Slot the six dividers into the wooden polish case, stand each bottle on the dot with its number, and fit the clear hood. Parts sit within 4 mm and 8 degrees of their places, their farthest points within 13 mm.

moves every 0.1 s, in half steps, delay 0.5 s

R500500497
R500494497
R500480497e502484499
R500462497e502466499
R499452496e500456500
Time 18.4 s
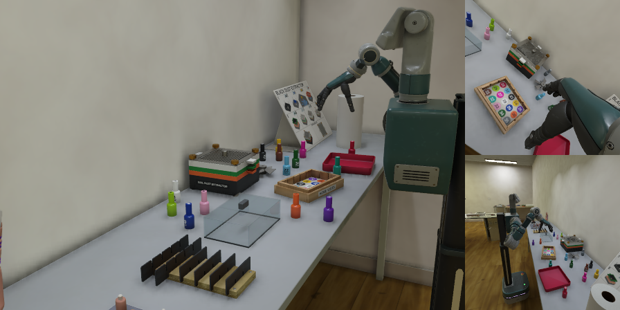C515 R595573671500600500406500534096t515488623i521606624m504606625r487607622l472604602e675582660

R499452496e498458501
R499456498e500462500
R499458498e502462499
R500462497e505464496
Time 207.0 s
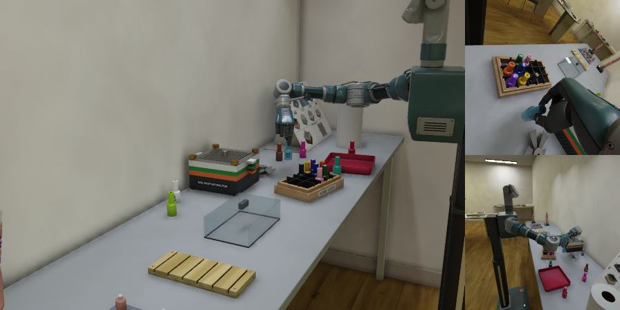C515 R555610700500600501504501400005t515532624i515561625m507544569r491540561l479539555e631569730

R506520415
R504536439m500501499r500501499l500501499e487516487
R503542465
R503536485
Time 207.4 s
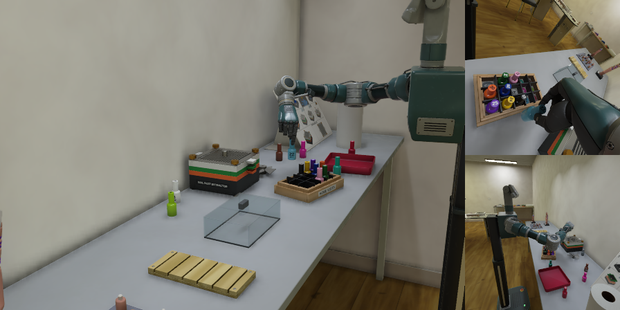C515 R557605675500600500505500400006t515532624i515561625m507544565r490541558l479540552e627569727

R502520493r499502499
R502506496
hold
hold
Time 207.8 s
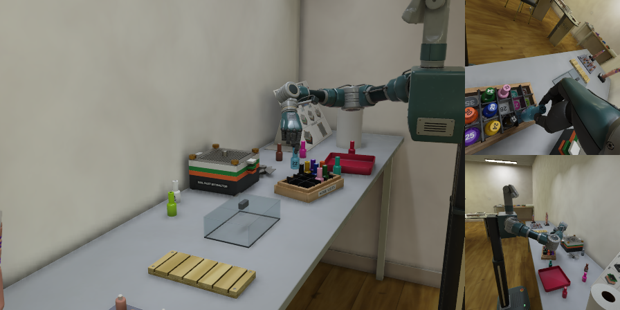C515 R557611662500600500505500400006t515532624i515561625m507545563r490542556l478542551e624573724

R500506500
R500514503
R500522503499500498500
R498528501
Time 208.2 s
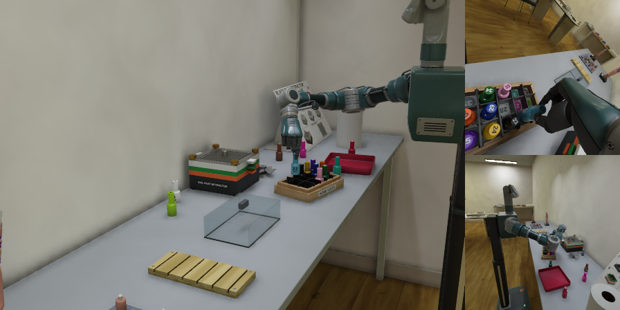C515 R557614661500600500505500400006t515532624i515561625m507545563r490543556l478542551e624574724

R500534500
R502534499
R503530498
R502526496
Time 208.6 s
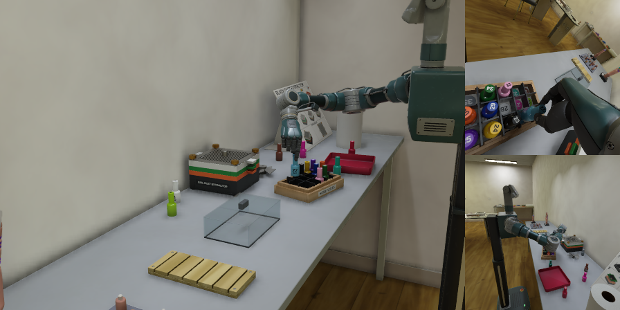C515 R557617662500600499505499400006t515532624i515561625m507545563r490543556l478542551e625575724

R502520496
R502514499
R502508499
hold
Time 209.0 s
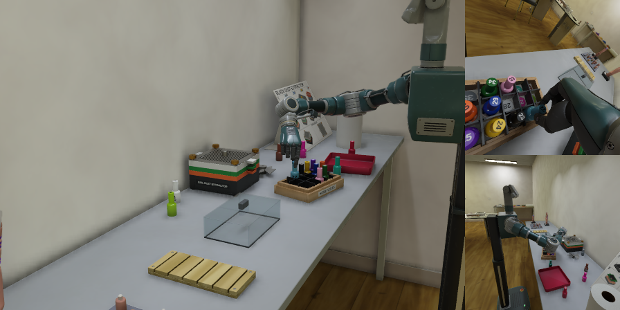C515 R557624662500600499505499400006t515532624i515561625m507545563r490543556l478542551e625579723

hold
Rt501506498i501494498
R502500499t499500500i500499500
Rt500499500i500501500
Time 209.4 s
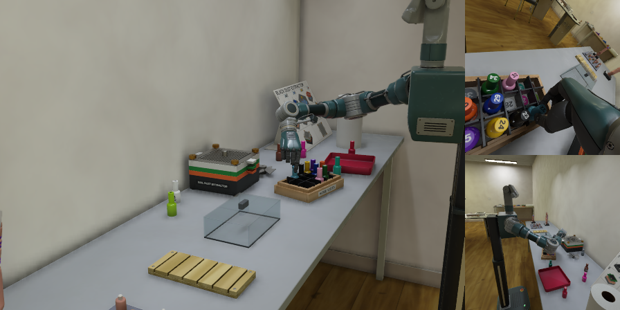C515 R557627662500600499505499400006t515532624i515561625m507545563r490543556l478542551e625580722

Rt500498500i500502500
Rt500498500i500502500
R502498496t500497500i500503500
R502492496t500492500i500508500m500498503r500498504l500499503
R502484496t500489500i500511500m500499504
R503462500500502500500m500498508r500498507l501498506
R503442508t500494500m499499507r500500504l501499503e503472513
R505434524498504501500m499500506r500500504e510466520
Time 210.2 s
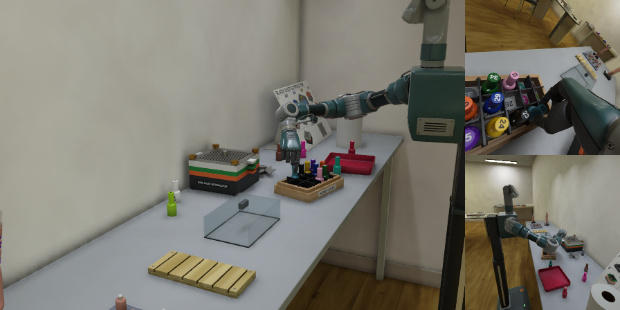C515 R557627662500600499505499400010t515530624i515564625m507545563r490543556l478542551e625580722

R510440543500508500500l500500502
R516458571500516500500m500501502r500500502
R521478593500522500500r500500502
R525492605500528500500l501500501
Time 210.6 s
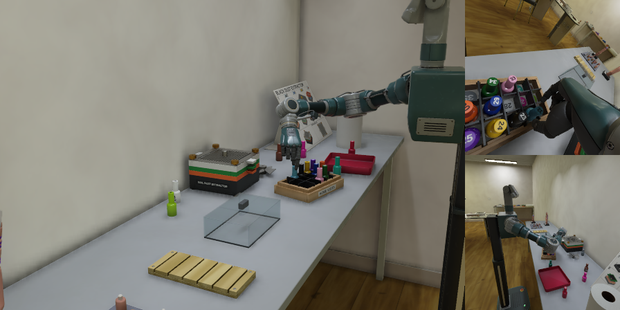C515 R557621663500600499504499400025t515520624i515575625m507543569r490541561l478540555e625579723

R523496606502530499500r500499501
R523498606502534499500l501500501e568478529
R523496606503536500500r500499501l500499501
R523496606503538500500
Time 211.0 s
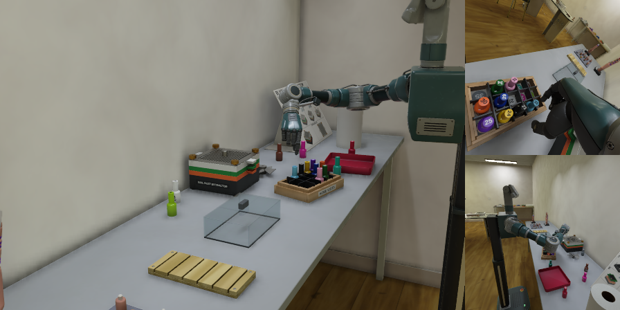C515 R559611674500600498495498400027t515518624i515576625m506543574r490541564l478540558e631572728

R523498603502538499500
R522498601502538499500
R521498600501538502500
R522498601501538502500
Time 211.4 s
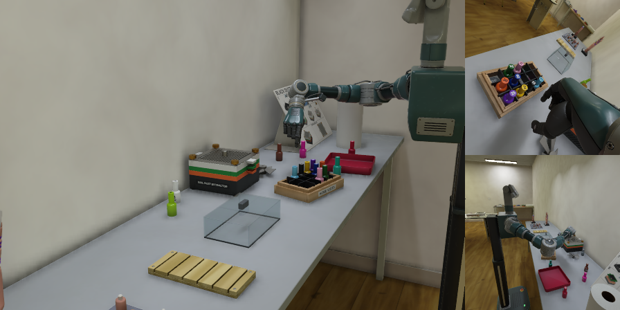C515 R565610701500600499469499405027t515518624i515576625m506544574r490540566l479540559e650568737

R523498603502538499500
R523496603502538499500e531482504
R522496604502536499500
R523496606502534499500
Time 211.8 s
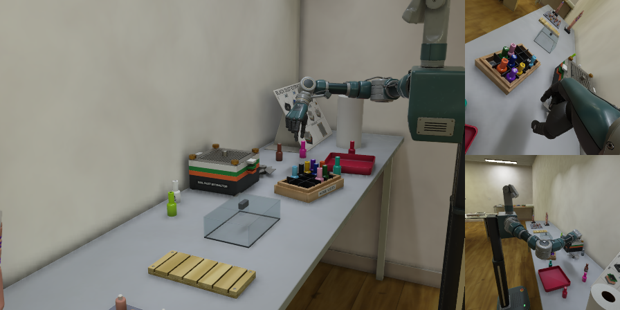C515 R568610720500600499447499416027t515518624i515576625m506544574r490540566l478539559e659566739

R525498605502532499500
R525502602503528500500
R523510596501524502500
R516530573501518502500
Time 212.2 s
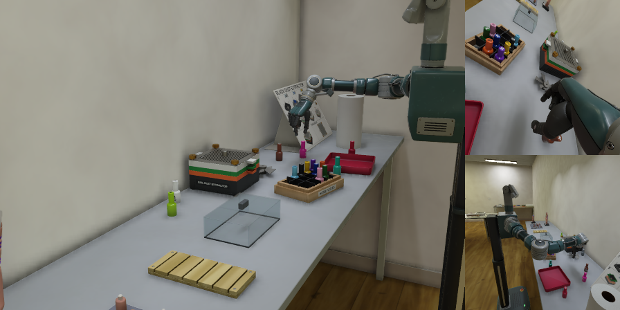C515 R573610746500600499423500436027t515518624i515576625m506544574r490540566l478539559e668562740

R512546549502510499500
R508548524502504499500
R504540509
R502522499
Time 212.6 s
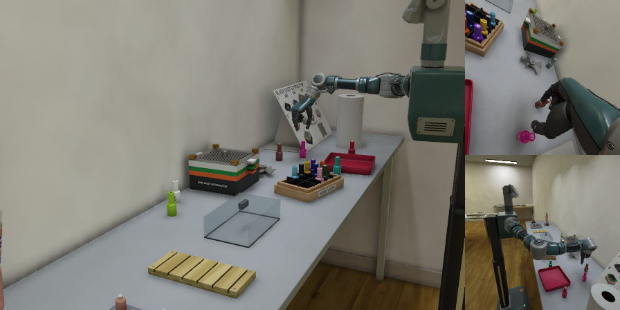C515 R578610766500600500412500452027t515518624i515576625m506544574r490540566l478539559e669562740

hold
hold
R502498496
R502500496t500503500i499497500
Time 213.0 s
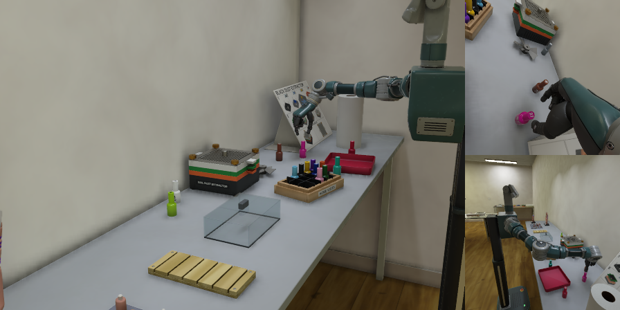C515 R579619776500600499409500458027t515518624i515576625m506544574r490540566l478539559e665565740

R503514498t500505500i499495500
R503528498i500495500
R503534498t500504500i500494500e492506496
R500532497t500503500i500494500e489508496
R500526497t500503500i500494500
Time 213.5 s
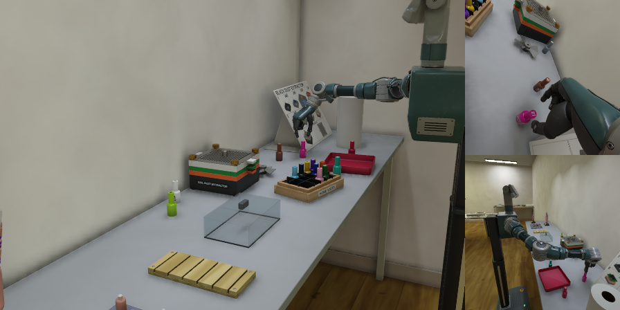C515 R579621776500600500409500458027t515518624i515576625m506544574r490540566l478539559e665566740

R502520496t500504500i500494500
R503508498t500504500i500494500
Rt500504500i500494500
Rt500504500i501494500
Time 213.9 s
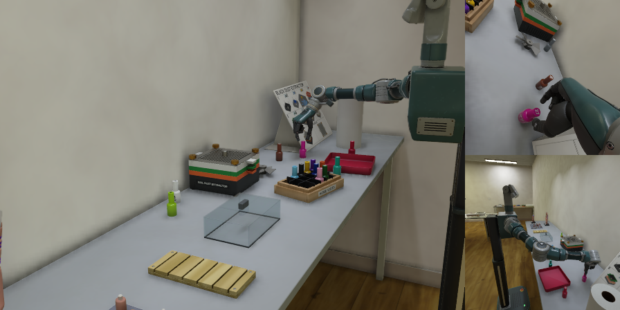C515 R580626776500600500409500458020t515522624i515571625m506544574r490540566l478539559e664567739

Rt500504500i501494500
Rt500501500i500497499
Rt501506498i501493497m500500499r500500499
Rt501512496i502489495m500500497r500500497l501500497
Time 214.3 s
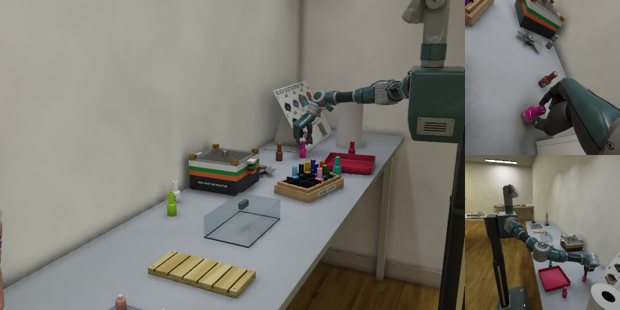C515 R580631777500600500409500458012t515526624i515564626m506544574r490540566l478539559e663569739

R502496496t501515495i502487495
R501480494m500500497r500500497
R501458494i502487496m500500497r500500497l501501497
R500432487m500500497
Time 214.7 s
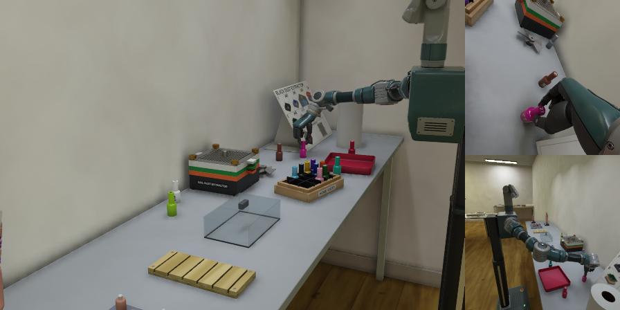C515 R580631777500600500409500458009t515528625i516559626m506544574r490540566l478539559e663569739

R499414473500496500500t502513497m500500497r500500497
R495412448500492500500m500500497r500501497l500500498
R491424426500488500500
R488446406500482500500m500500497r500501497l500500498
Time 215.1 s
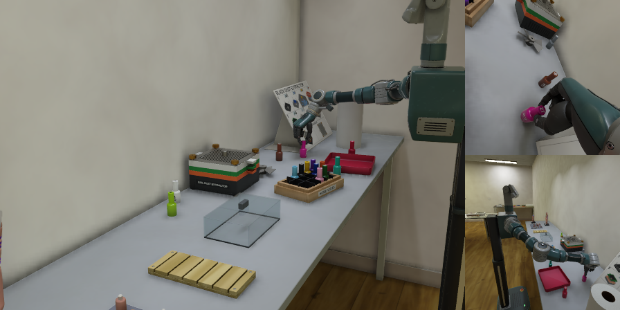C515 R580630776500600500409500458007t515529624i516558625m506544571r490540563l479539557e664568739

R487462394500476500500e510484503
R486478390500472500500e501492502
R486486390498470501500m500501498r500501499l500501499
R486494387498466501500
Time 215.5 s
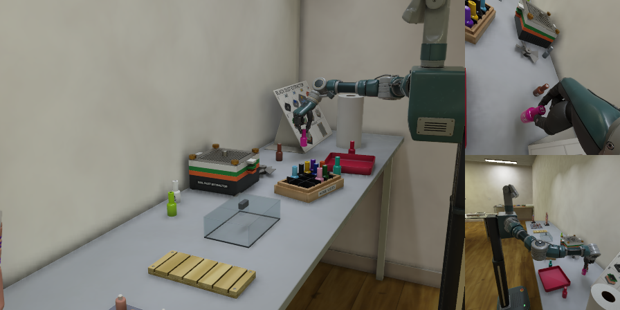C515 R579612769500600500411500455007t515529624i516558626m506544567r490540559l479540553e670562740

R486492387500464500500
R486492387500464500500m500500499r500501499l500501499
R486492387498462501500
R486492387497462500500e456510496
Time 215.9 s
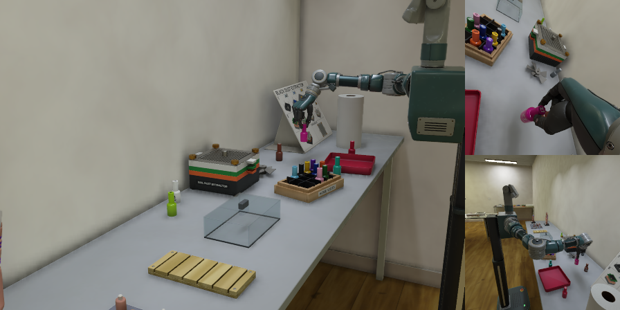C515 R576605748500600501420501440007t515529624i516558626m506544565r490541557l479540552e672560741

R486492387499462498500e448506495
R486492387500462500500e446514491
R488492389500464500500e440518488
R488492389500464500500e435516484
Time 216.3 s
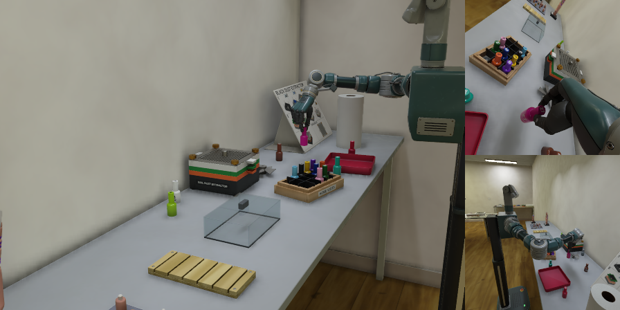C515 R573604727500600501436500423007t515529624i516558626m506545563r490542557l478541551e668562740

R486494387498466501500e429514479
R486494387498468501500e432514477
R488498389499470498500e427514470
R488506389500474500500e426514466
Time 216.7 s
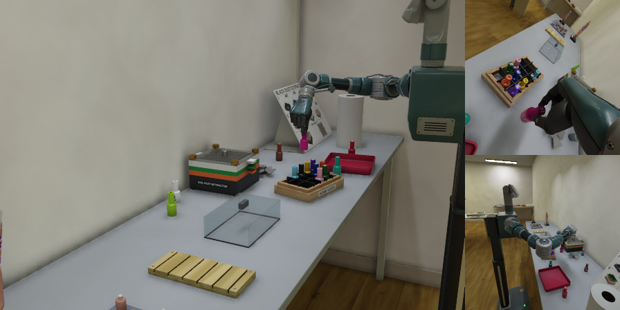C515 R570602701499600501463500407007t515530624i516558626m506545563r490542556l478542550e654565738

R487518394500478500500
R491538416500484500500
R495552441498490501500
R500552467
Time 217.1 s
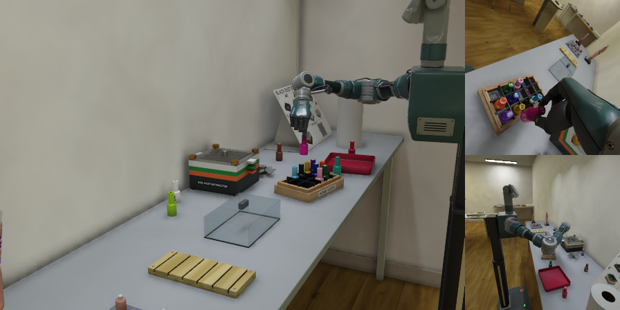C515 R567601677499600500487500401007t515530624i516558626m506545563r490542556l478542550e638568733

R501540484500498500500
R501522492
hold
hold
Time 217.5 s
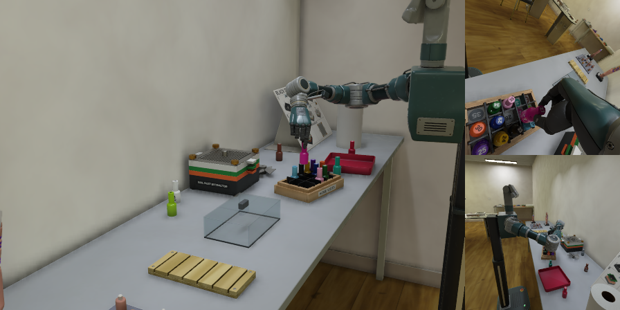C515 R565607658500600500502500400007t515530624i516558626m506545563r490542556l478542550e627573726

R502498499
hold
R502506499497500500500
R499514498
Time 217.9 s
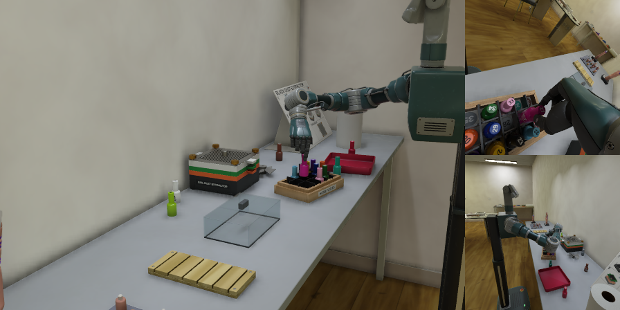C515 R565614655500600500504500400007t515530624i516558626m506545563r490542556l478542550e627576725

R499522498
R500528497499500498500
R500532497
R500532497
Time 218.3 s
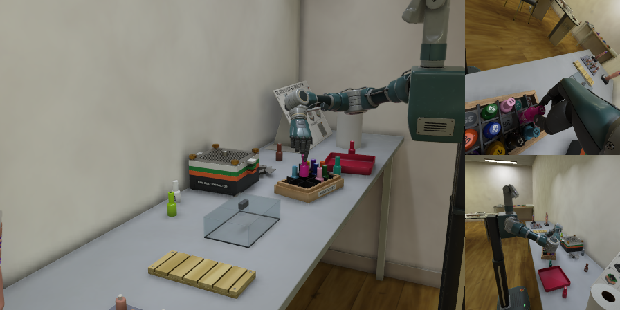C515 R565614655500600500504500400007t515530624i516558626m506545563r490542556l478542550e627576725

R503528498
R503526498
R502520499
R500514497
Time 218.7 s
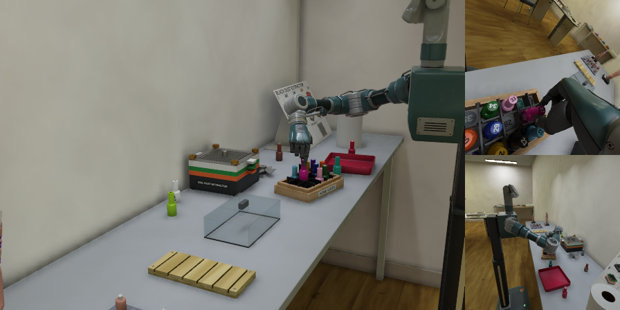C515 R564620655501600498504498400007t515530624i516558626m506545563r490542556l478542550e628579724

hold
hold
hold
Rt501507499i501493498
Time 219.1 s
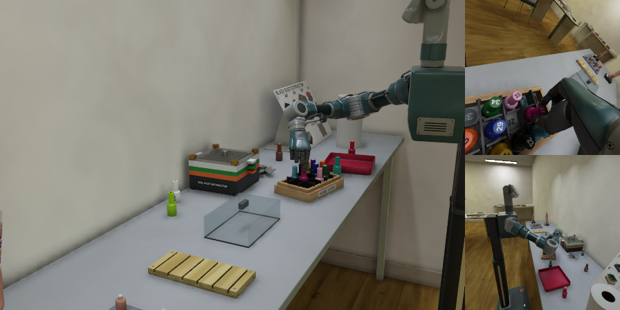C515 R564626655501600498504498400007t515530624i516558626m506545563r490542556l478542550e628581724

Rt501500500i500499500
Rt500499500i500501500
Rt500499500i500502500
R500498497t500498500i500502500
Rt500497500i500503500
R502492496t500491500i499511500m500498503r500500503l500499503e501490504
R503484498t500488500i499515500m500499503r500499504
R503464500t500492500m500499508r500498508l501498506
R505442506500502500500t500498500l500499503
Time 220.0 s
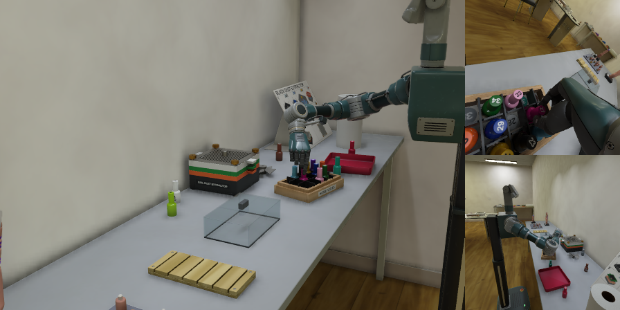C515 R564627655501600498504498400011t515527624i516561626m506545563r490542556l478542550e628582723

R515434519500504500500t500501500m500500506
R527442535500506500500m500500504r500500502l500500502
R539460558500510500500r500500502
R550478578500514500500
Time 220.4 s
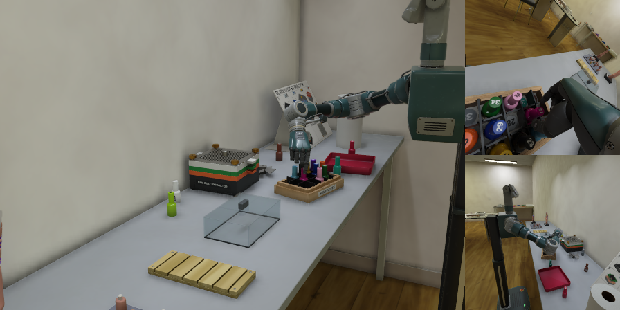C515 R565623655501600498504498400027t515517624i515574626m506544567r490541560l478540554e628579724

R557492587502518499500l500500502e597474544
R558496589502522499500
R558498589502524499500
R558498589500524500500l501500501
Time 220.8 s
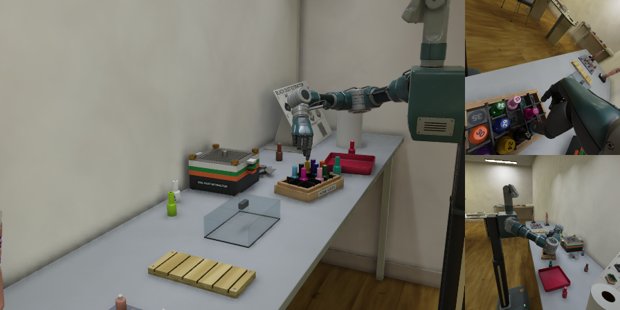C515 R568612661500600498500498400027t515518624i515576626m506543573r490540565l478540557e632575728

R558498589501526502500
R559498591503526500500
R558498592502528499500
R557498590502530499500
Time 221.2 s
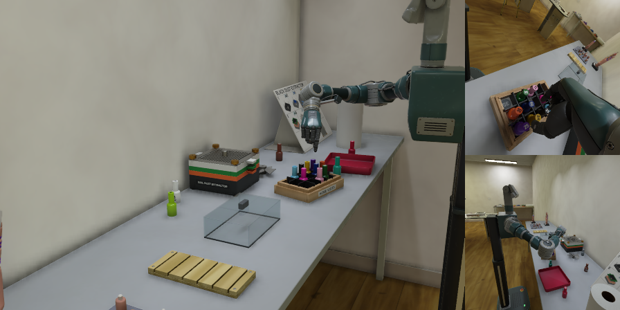C515 R581610682500600498484498401027t515518624i515576626m506543574r490540566l478540559e657568738

R558498589502530499500
R559496591502528499500
R558496592502528499500
R558498589502530499500
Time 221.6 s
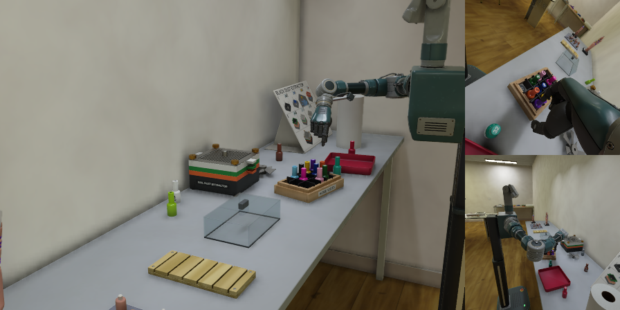C515 R593610702499600498465498406027t515518624i515576626m506543574r490540566l479540560e679560740

R558498589501530502500
R559498591501528502500e549468478
R559496591502526499500
R557496590502524499500
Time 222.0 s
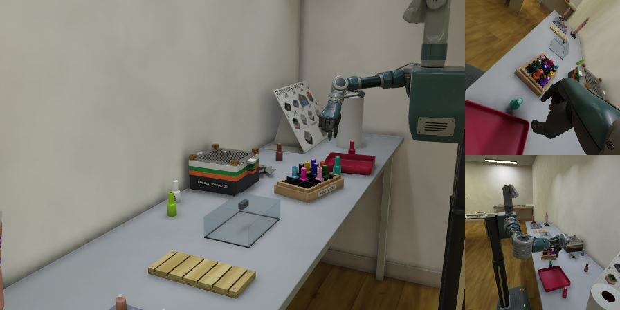C515 R606610722500600499445499416027t515518624i515576626m506543574r490540566l479540560e696549737

R558498589502522499500
R558498589502522499500
R557504587502520499500
R552512581502516499500
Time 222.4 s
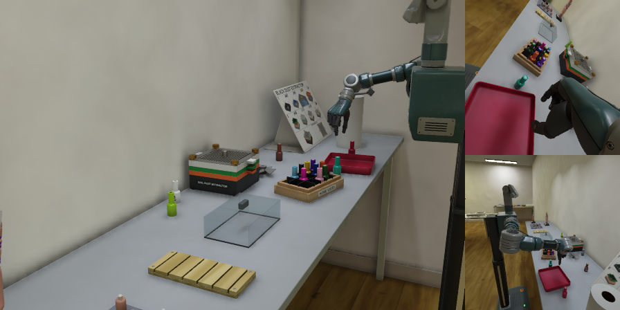C515 R616610740499600499431499428027t515518624i515576626m506543574r490540566l479540560e704542733

R540532562502510499500
R526548541500506500500
R515548519
R508538507503502500500
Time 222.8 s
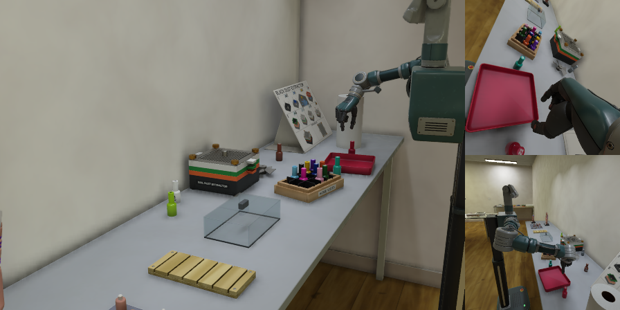C515 R630610762500600500419500442027t515518624i515576626m506543574r490540566l479540560e709538731

R503520500
hold
hold
hold
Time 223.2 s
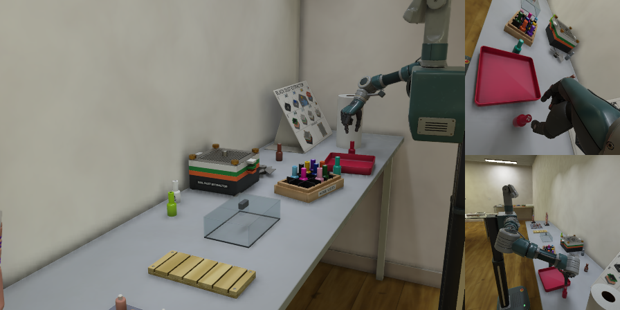C515 R636617772500600499415499447027t515518624i515576626m506543574r490540566l479540560e708540732

hold
R503514498499500498500t500505500i500493500
R504530499
R503538498t500505500i500493499
R502536499t500504500i500492499
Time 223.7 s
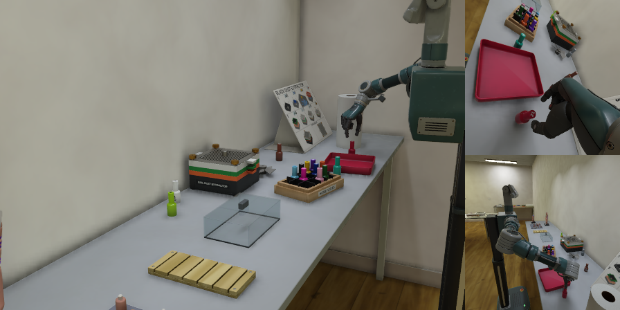C515 R636621773500600500415500447027t515518624i515576626m506543574r490540566l479540560e706541732

R500528497t500504500
R500520497t500504500
Rt500504500i501496500
R502502496t500505500i501496500
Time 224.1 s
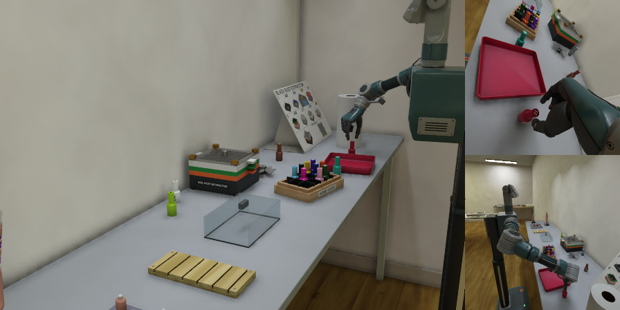C515 R637626773500600500415500447020t515522624i515570626m507543574r490540566l479540560e705543733

Rt500505500
Rt500505500i500496500
Rt500502499i500498499
Rt500507498i500493498m500500499r500500498l500500499
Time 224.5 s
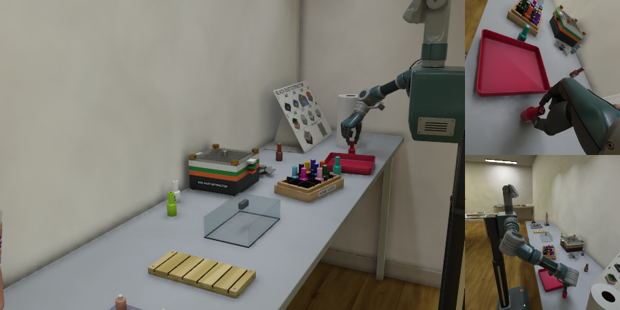C515 R637631773500600500415500447013t515526624i515564625m507543574r490540566l479540560e703545734

Rt501512496i502488496m500500497r500500497l500500497
R500494497t501514496i502487496
R500478497t501514496i502487496m500500497r500500497
R499458496m500500497r500500497l501501498
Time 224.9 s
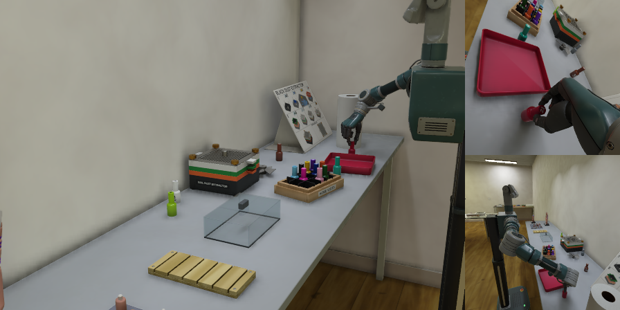C515 R637631773500600500415500447008t515530625i516561626m507543574r490540566l479540560e703545734

R495432486500498500500m500500497l501501498
R486414475500496500500m500500497r500500497l500501498
R472412456500494500500
R457424437500490500500m500500497r500500497l500500498
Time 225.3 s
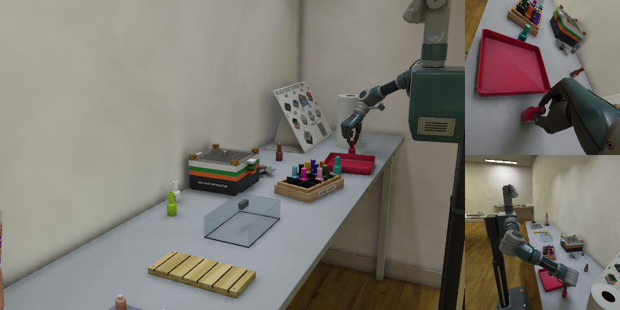C515 R637630773500600500415500447006t515531624i516560625m507544571r491540563l479540557e704544734

R443446423500486500500
R437464415500484500500m500500497r499501498l500501498
R434480407498480501500
R434488407498478501500
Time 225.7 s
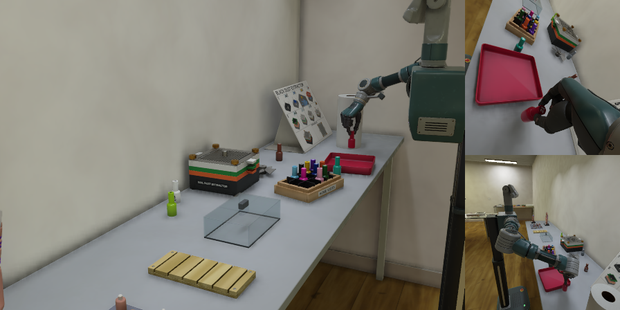C515 R634614768500600500417500445006t515531624i516560625m507544567r491540560l479541554e708539731

R433494406500476500500m500501498r500501499l500500498
R433494406500474500500
R434494407498474501500
R434494407498474501500r500502499
